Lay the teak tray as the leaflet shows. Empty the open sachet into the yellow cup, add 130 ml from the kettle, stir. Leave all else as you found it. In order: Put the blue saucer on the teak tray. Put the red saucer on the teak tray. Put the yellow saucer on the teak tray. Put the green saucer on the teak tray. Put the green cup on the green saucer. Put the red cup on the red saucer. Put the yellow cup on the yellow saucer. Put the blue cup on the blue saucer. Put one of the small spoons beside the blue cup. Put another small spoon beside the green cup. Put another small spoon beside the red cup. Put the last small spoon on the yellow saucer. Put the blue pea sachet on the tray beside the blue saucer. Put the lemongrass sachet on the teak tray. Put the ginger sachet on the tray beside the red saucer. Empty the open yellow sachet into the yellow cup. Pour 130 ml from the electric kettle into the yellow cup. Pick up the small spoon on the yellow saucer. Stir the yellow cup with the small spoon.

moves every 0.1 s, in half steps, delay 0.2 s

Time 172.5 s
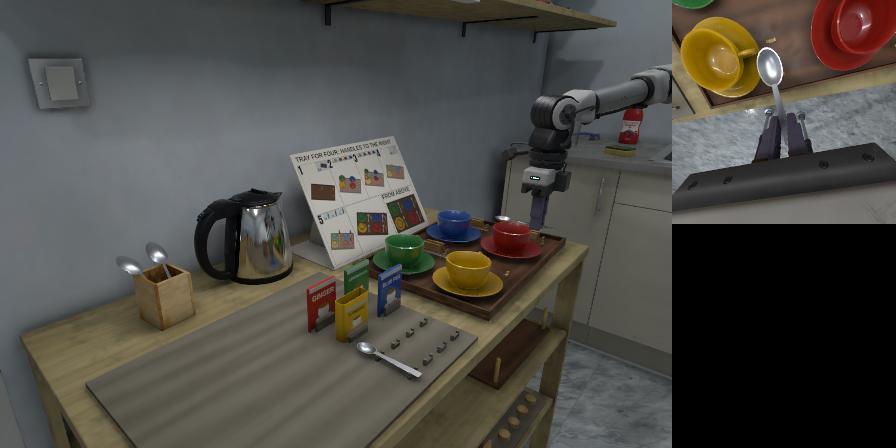C519 R606578466500600500567500574010e695504479

R565500596500498500500
R564502597
R564504597
R562512596
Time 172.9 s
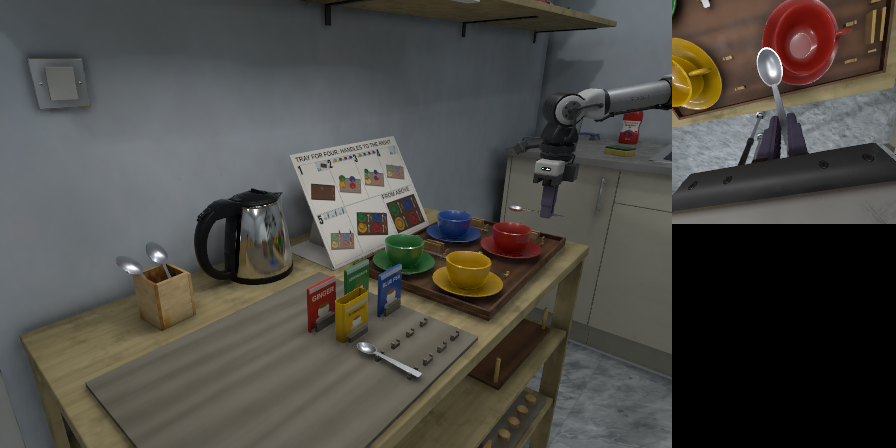C519 R620578485499600500567501574010e709506471

R558524594
R554544590
R548560581
R539572569
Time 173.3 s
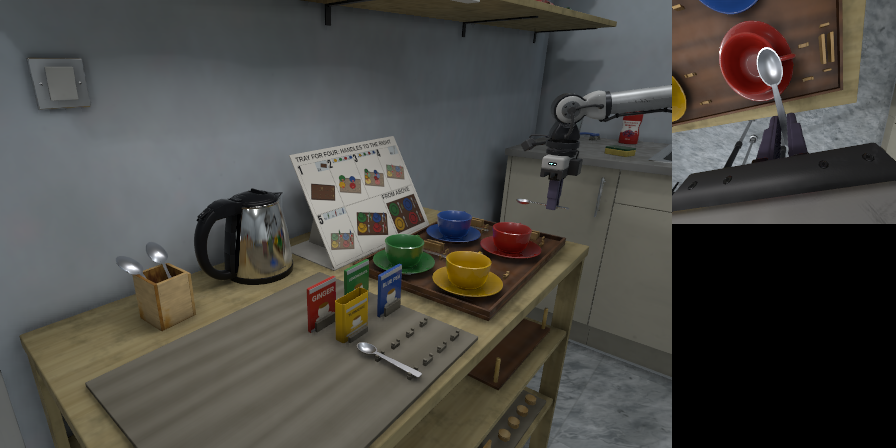C519 R633580505500600499567501575010e714509468

R529576554
R518566536e495542509
R508548521e497530505
R502524508e499516502
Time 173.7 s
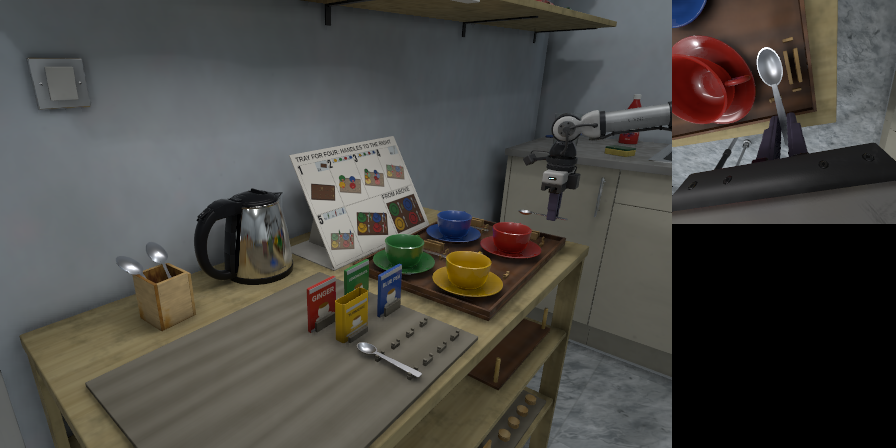C519 R642594519500600499567501575010e714517469

R501508503e500504500
Re500500500
hold
hold
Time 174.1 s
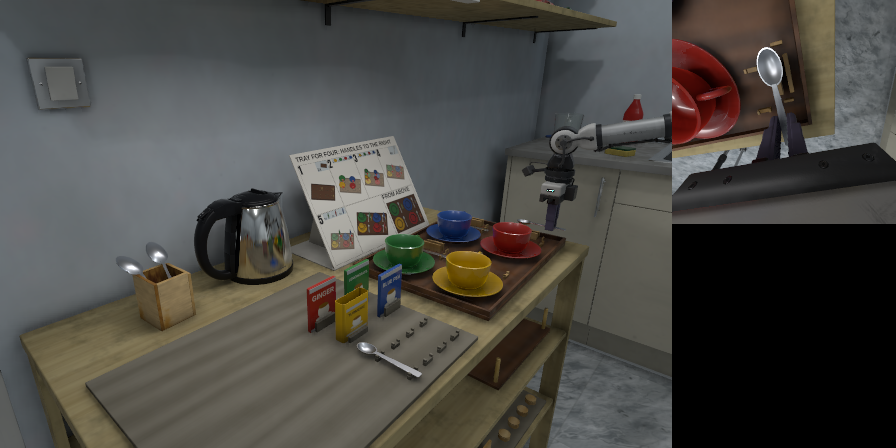C519 R643601522500600500567500575010e714521470

hold
hold
R484504495
R469510493
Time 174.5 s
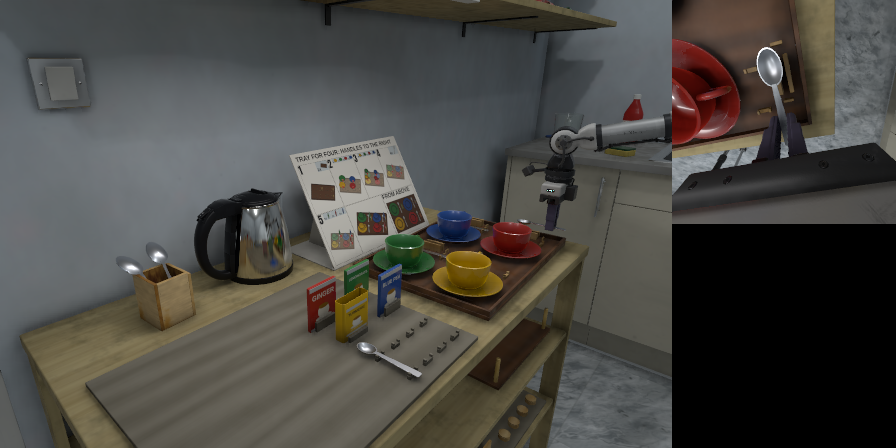C519 R643601522500600500567500575010e714521470

R454520492500498500500
R450526494
R463530499
R478532506
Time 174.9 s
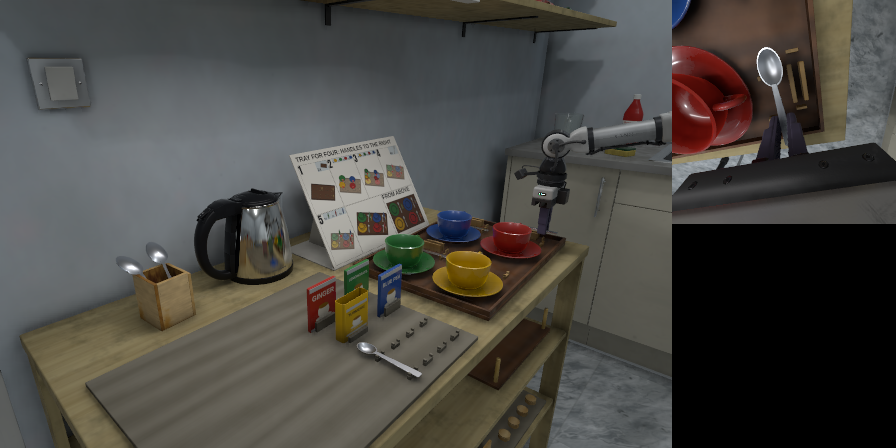C519 R636603521500600500566500575010e711522472

R493528505
R497522501
R500512500
hold
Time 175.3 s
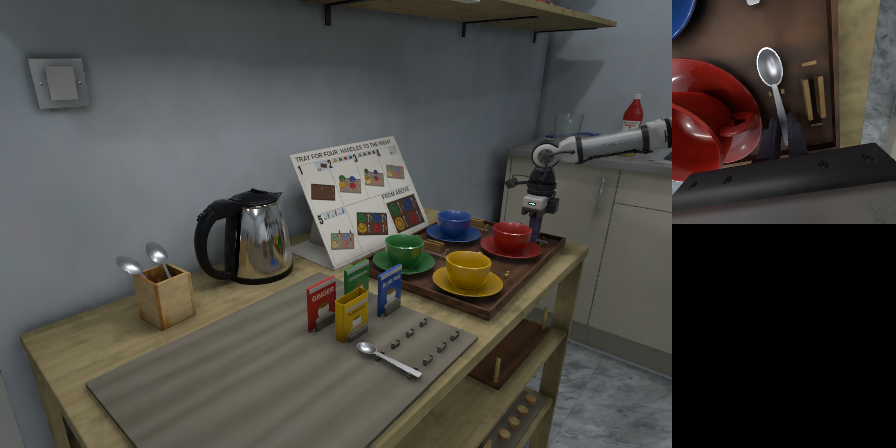C519 R632609521500600500566500575010e706526476

hold
hold
R500500500500500500510
R500500500500500500508
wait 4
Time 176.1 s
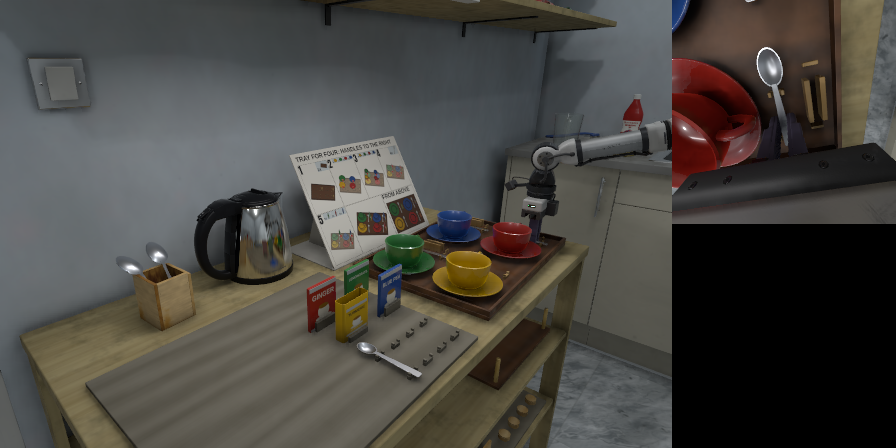C519 R632610521500600500566500575016e706527476

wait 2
R503480499
R505456496
R503428488
R497414473
R483410453e512454488
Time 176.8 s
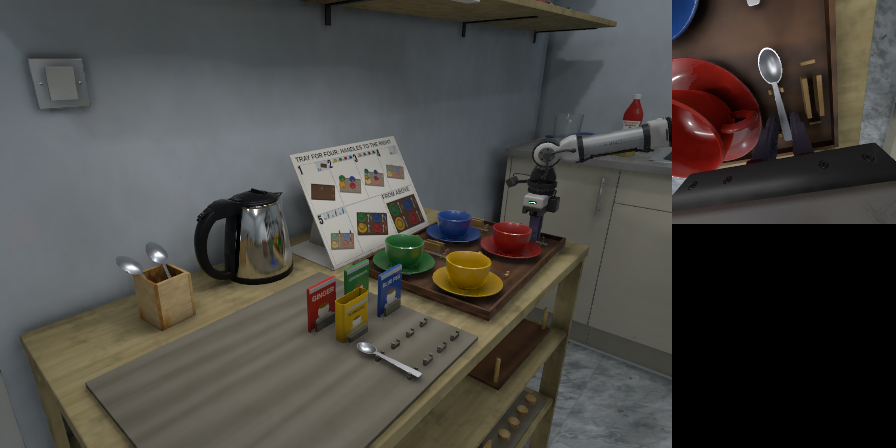C519 R632606521500600500566500575018e707524475

R470420432e508462491
R457442415
R450464404
R442484397
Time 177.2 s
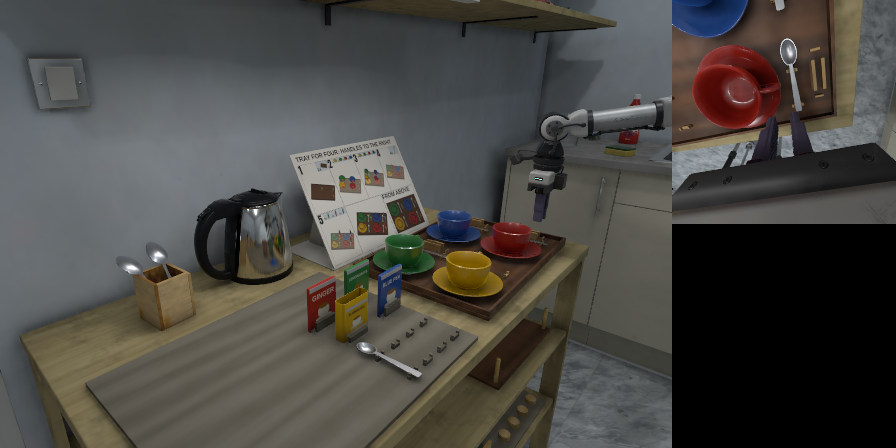C519 R630589512500600500566500575018e710515473

R442494397
R442498397
R443500395
R440500396
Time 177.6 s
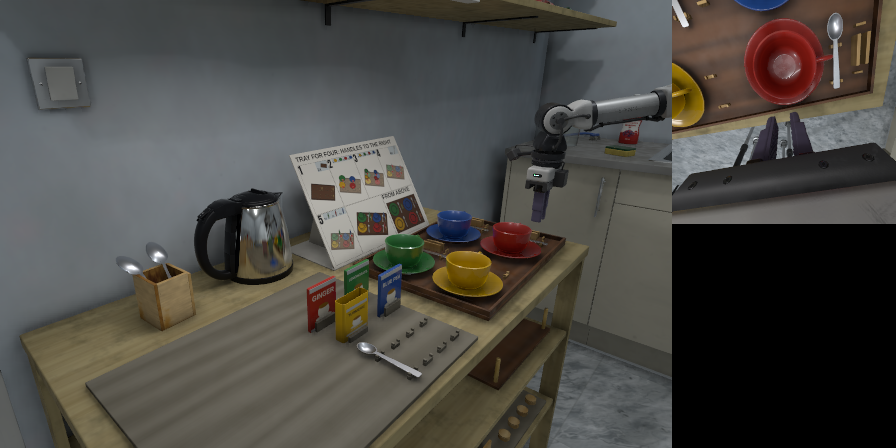C519 R619584492500600500566500575018e706511474

R438500396
R436500400
R433500401
R431500404e394506535
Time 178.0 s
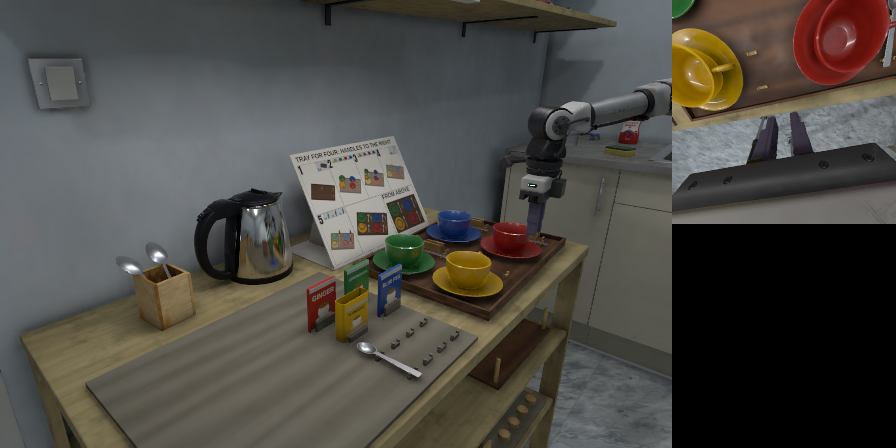C519 R607584471500600500566500575018e695509480

R428500405e382508531
R425500406
R423500409
R421500412
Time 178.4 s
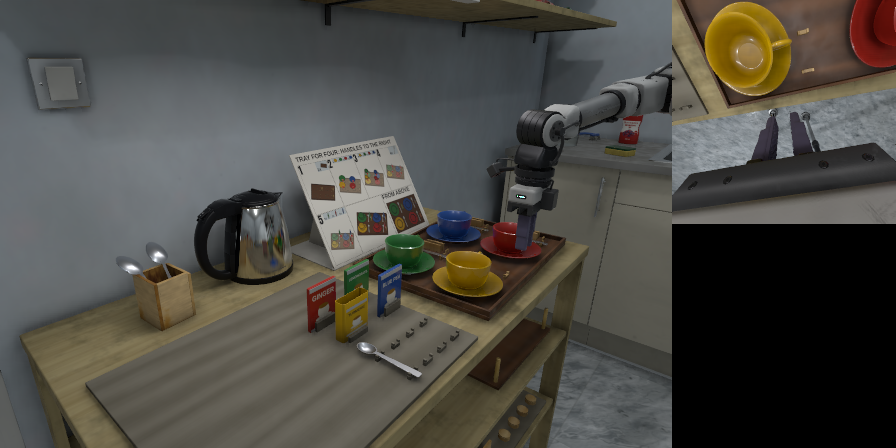C519 R593584451500600500566500575018e674510488

R419500413
R415500416
R414500417
R413500419
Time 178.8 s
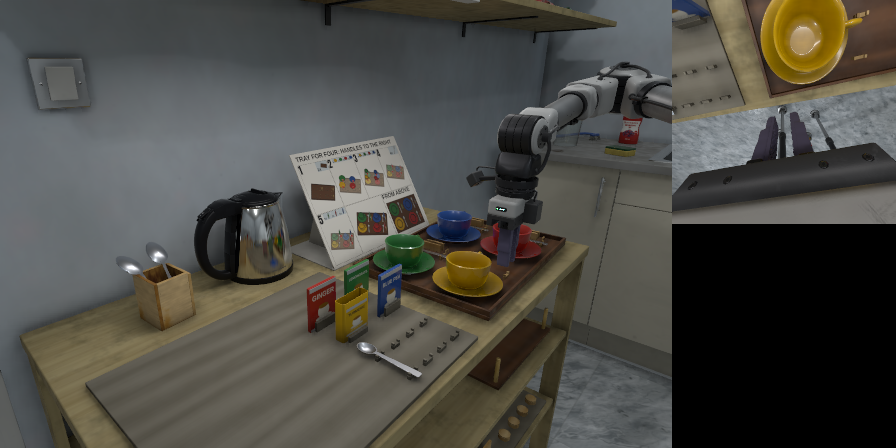C519 R577584433500600500566500575018e646510489

R410500420e381514458
R409502421
R409506421
R411516422
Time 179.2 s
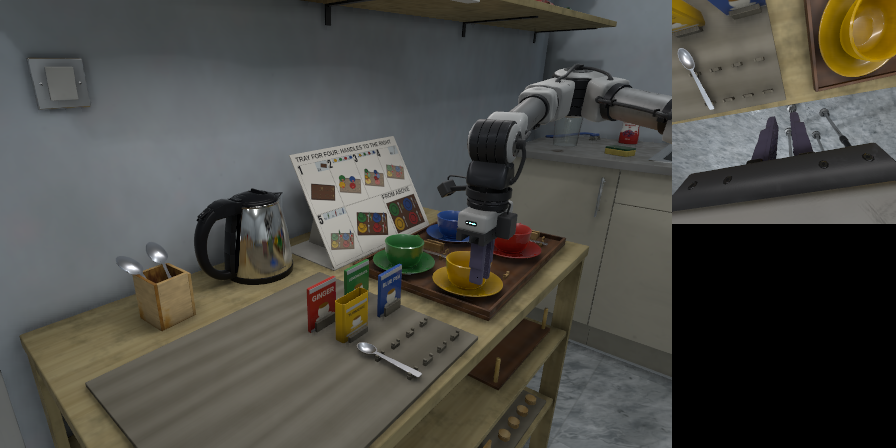C519 R559584416500600500566500575018e619511481

R413528426
R422544436
R432552446
R452550463
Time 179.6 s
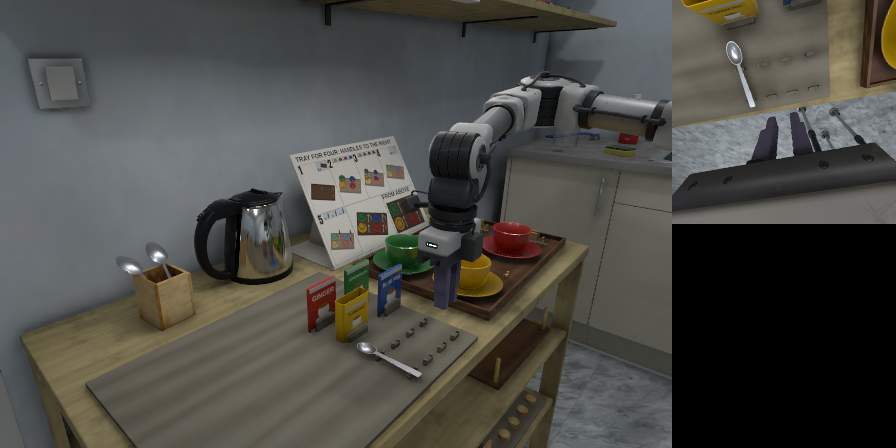C519 R541587400501600500566500575018e598515468

R468538479
R484522491
hold
hold
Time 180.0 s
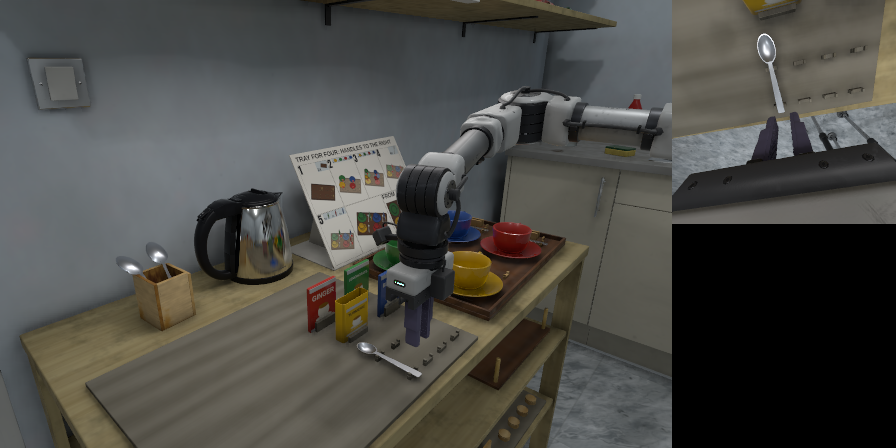C519 R530597392501600500566500575018e588521459

hold
R499500502500498500500
hold
hold
hold
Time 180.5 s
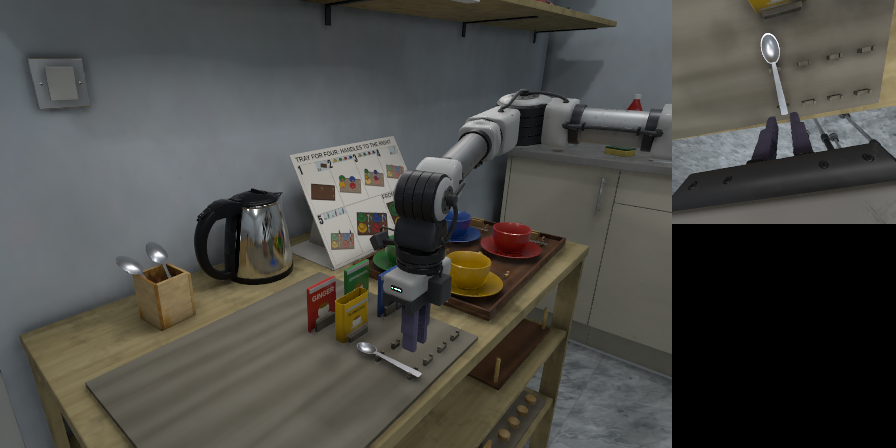C519 R530598391500600500566500575018e587521458

R494512506500502500500
R487526511
R481540517500504500500
R479544516
R487540511
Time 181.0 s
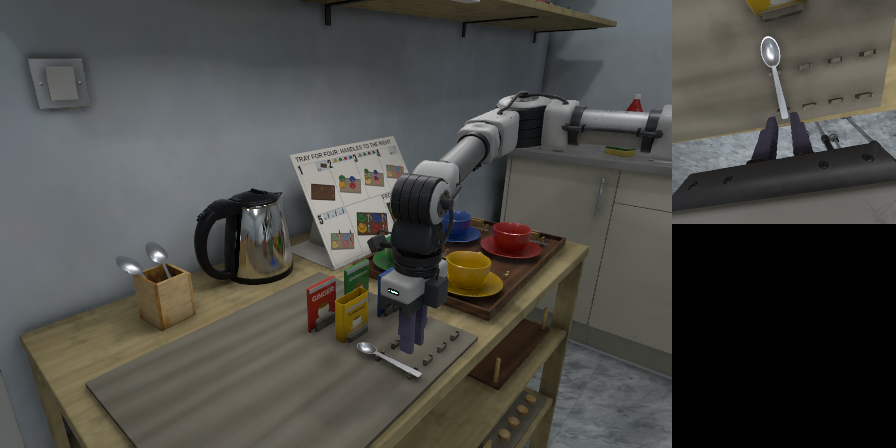C519 R528600392500600500566500575018e587523458

R492534507
R496528502
R500524500
R500516500
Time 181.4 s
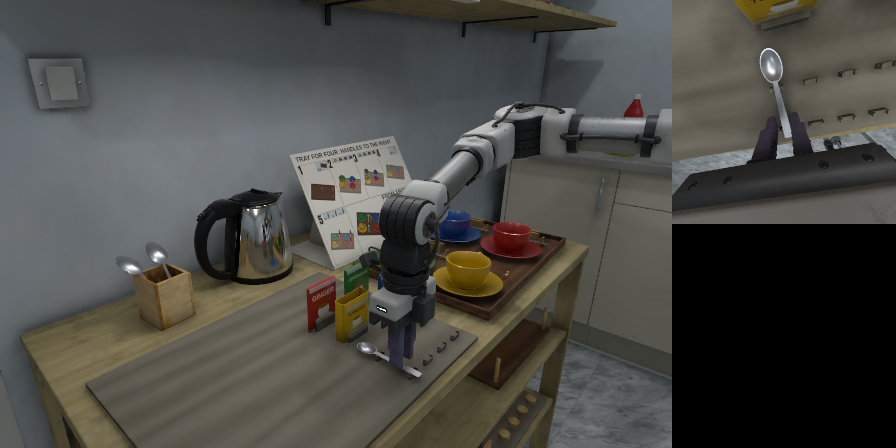C519 R525608395500600500567500574018e587527457

hold
R500500500
R500498500500500500482
hold
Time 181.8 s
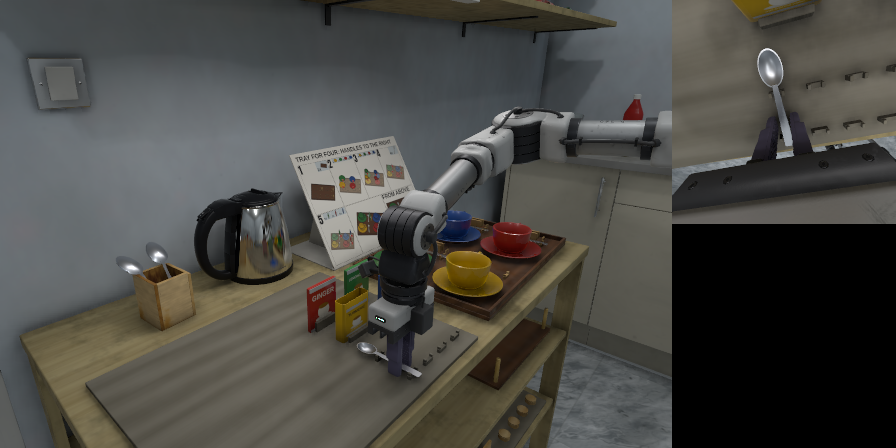C519 R525612395500600500567500574018e586529457

R500500500
hold
hold
hold
hold
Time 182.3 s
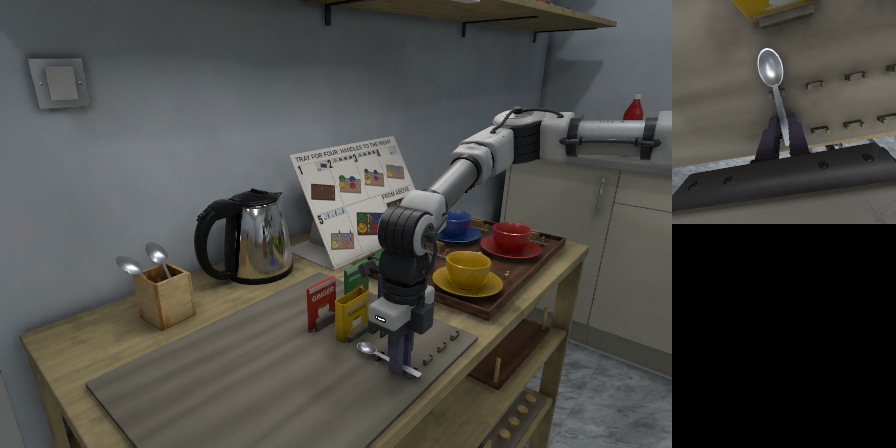C519 R525612395500600500567500574011e586529457

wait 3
R500482500
R500460500
R500432500
R503416502
R520410514
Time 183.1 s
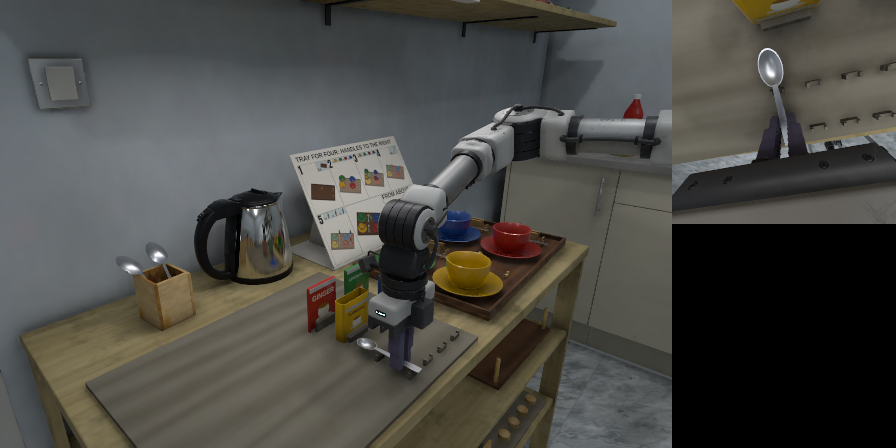C519 R525608395500600500567500574010e587527457

R541418524
R566442541
R584470551e570480562
R593490559e582490566
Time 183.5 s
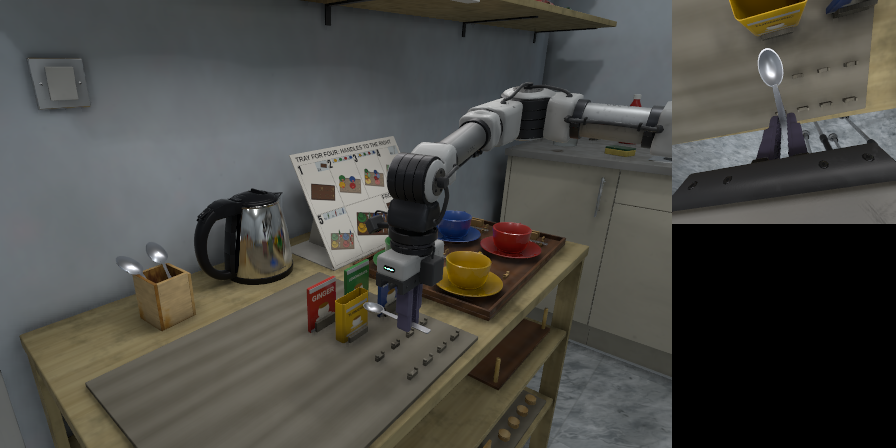C519 R529591397500600500567500574010e591517462

R596498561e590490564
R596500561e592490556
R595500563e599496553
R591500567e604492547
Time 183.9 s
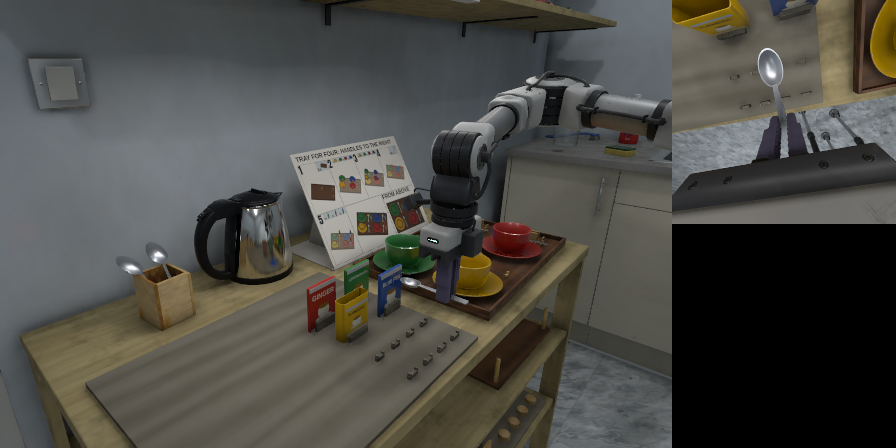C519 R547587408499600500567501574010e607513475

R588502572e614494543
R583502576
R578500580
R573500585
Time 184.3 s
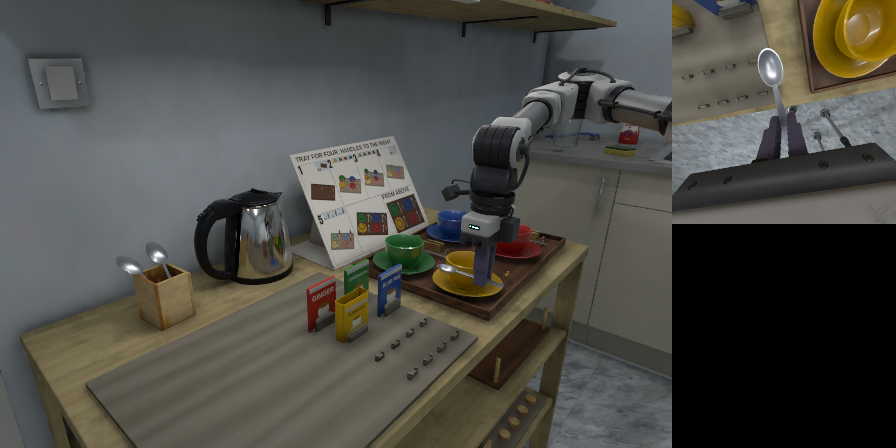C519 R565587422500600500567501574010e628512485

R570502587
R565502591
R561500594
R557500596
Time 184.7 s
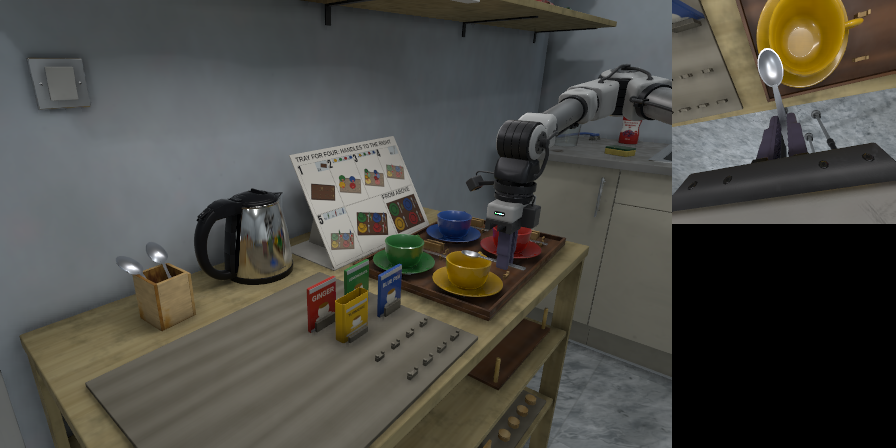C519 R581587439500600499567501574010e654511489

R554502599
R552512598
R549524594
R542542578
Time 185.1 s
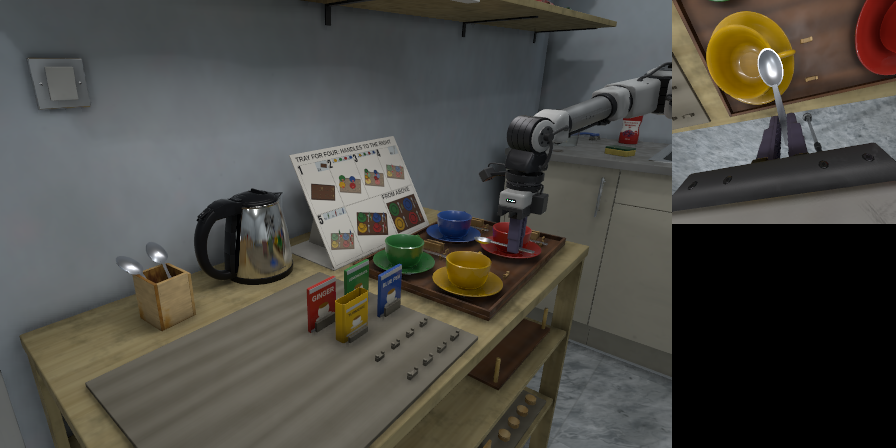C519 R593587458500600499567501574010e676510487

R532556560
R519556534
R507542516502498501500
R502522504
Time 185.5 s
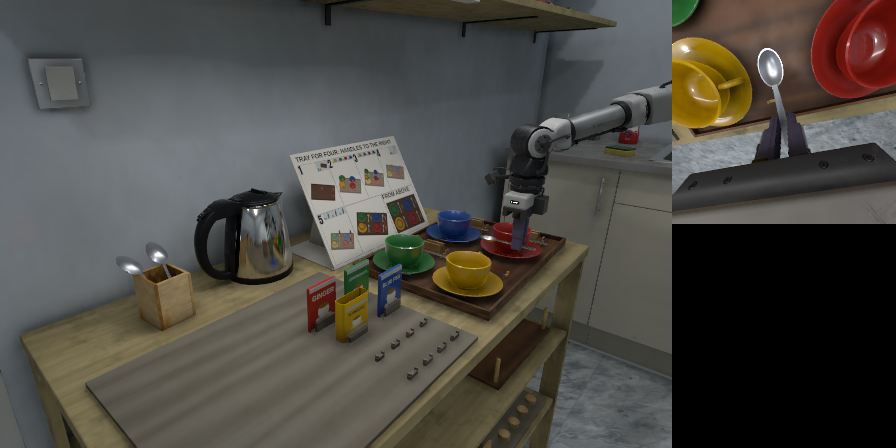C519 R601595475500600499567501574010e688514484

R500508500
hold
hold
hold
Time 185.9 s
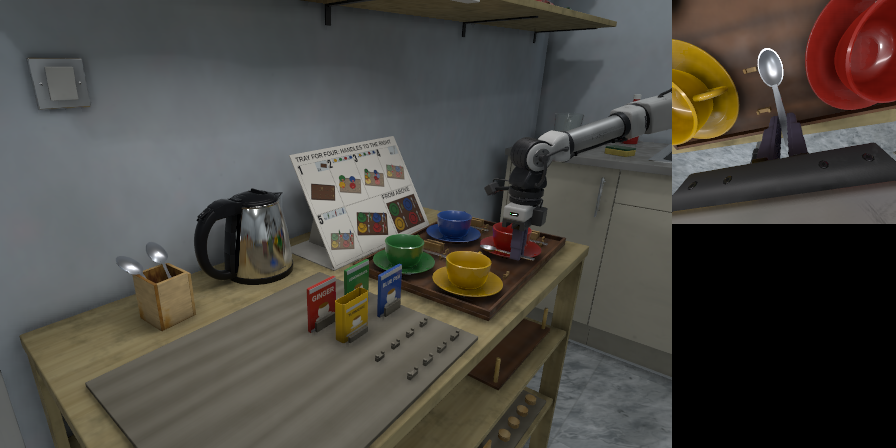C519 R602600477500600500566500575010e689517484

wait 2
R483506497
R466512494
R452520491500498500500
R450524494
R462528498500498500500
